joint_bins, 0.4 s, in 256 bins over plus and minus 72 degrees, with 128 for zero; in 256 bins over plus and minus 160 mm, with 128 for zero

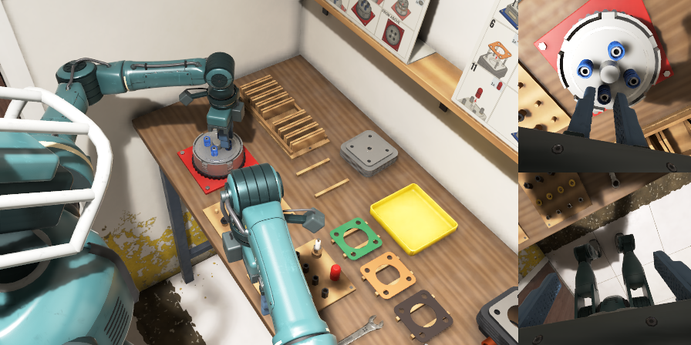R joints 112 25 -81 109 -65 100 -93, 349 -49 288, 0 0 -100, 0 -100 0, 110. L joints 56 74 -54 96 81 -93 -14, 437 445 91, 2 1 -100, 54 84 2, 23. Torso joints 403. Base. Camera 214 -482 1047, 21 63 -75, 95 -32 0

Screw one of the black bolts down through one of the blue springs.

128 128 128 128 128 128 128 255 131 117 131 130 124 120 188 53 128 128 128 128
